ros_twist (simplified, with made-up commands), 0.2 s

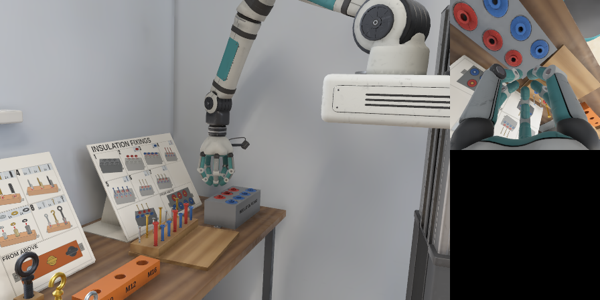R 530 -255 142, 0 0 -100, 26 96 0, 23, tips 0 -20 146, 19 -6 145, 11 15 145, -11 16 145, -19 -6 145. Base. Camera 99 858 432, 34 -93 -15, -94 -35 3

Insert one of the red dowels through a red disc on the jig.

twist: {linear: {x: 0.085, y: 0.207, z: 0.027}, angular: {x: 0.01, y: 0.00, z: -0.10}}
gripper: {position: 0.017}
thumb: {thumb_x: 0.000, thumb_y: 0.006, thumb_z: -0.004}
index: {index_x: -0.008, index_y: 0.000, index_z: -0.004}
middle: {middle_x: -0.007, middle_y: -0.008, middle_z: -0.004}
ring: {ring_x: 0.003, ring_y: -0.009, ring_z: -0.004}
little: {little_x: 0.006, little_y: 0.005, little_z: -0.001}
cmd_vel: {linear: {x: 0.000, y: 0.000}, angular: {z: 0.00}}
